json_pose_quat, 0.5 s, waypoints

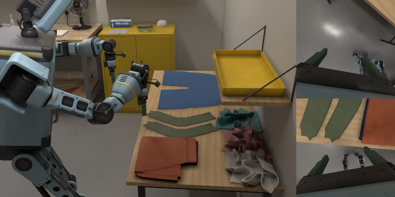R 499 5 951, 0 0 -100, 0 -100 0, 110. L 394 446 957, 0 0 -100, 0 -100 0, 110. Base. Camera 264 -1408 1717, 17 88 -45, 98 -20 -4
{"right": {"position": [0.499, 0.005, 0.951], "rotation": [0.000, -1.000, 0.000, 0.000], "gripper": 0.110}, "left": {"position": [0.394, 0.446, 0.957], "rotation": [0.000, -1.000, 0.000, 0.000], "gripper": 0.110}, "base": [0.000, 0.000, 0.000]}

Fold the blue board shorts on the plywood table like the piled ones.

{"left": {"position": [0.394, 0.447, 0.957]}, "base": [0.025, 0.089, -0.072]}
